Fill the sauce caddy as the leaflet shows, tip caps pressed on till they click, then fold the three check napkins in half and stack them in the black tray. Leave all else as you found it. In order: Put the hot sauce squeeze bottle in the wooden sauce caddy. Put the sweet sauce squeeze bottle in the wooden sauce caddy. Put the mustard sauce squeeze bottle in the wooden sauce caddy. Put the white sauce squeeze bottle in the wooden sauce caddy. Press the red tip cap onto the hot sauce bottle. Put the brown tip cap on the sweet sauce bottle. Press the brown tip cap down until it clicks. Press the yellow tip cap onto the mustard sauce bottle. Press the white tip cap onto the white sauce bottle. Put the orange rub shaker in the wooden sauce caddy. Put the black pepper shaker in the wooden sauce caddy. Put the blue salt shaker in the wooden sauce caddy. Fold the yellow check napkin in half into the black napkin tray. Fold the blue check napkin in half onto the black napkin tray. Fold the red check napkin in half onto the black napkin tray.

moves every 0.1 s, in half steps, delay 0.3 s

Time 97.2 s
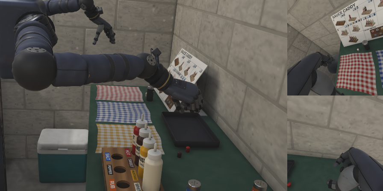C520 R548591487527590534596479479020t515522624i515571625m506543574r490540566l479539559e450548422 L460576672500600500422500437096t515512623i521394624m504394625r487393622l472396602e367544687

R520518572471488518500
R520526569471488518500
R517538562476490517500
R516552554488494509500
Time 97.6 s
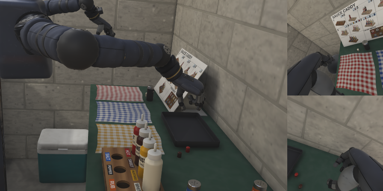C520 R552594502511598516599490492020t515522624i515571625m506543574r490540566l479539559e472537433 L460576672500600500422500437096t515512623i521394624m504394625r487393622l472396602e367544687

R514566544
R511576537500500500500
R510582536
R511582534
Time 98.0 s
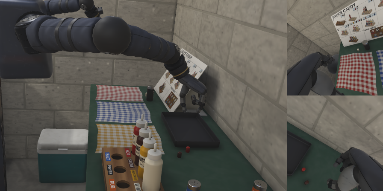C520 R556602515500600500600500500020t515522624i515571625m506543574r490540566l479539559e488532449 L460577672500600500422500437096t515512623i521394624m504394625r487393622l472396602e367544687

R511576531
R509566527
R505556522
R504544518e515518530
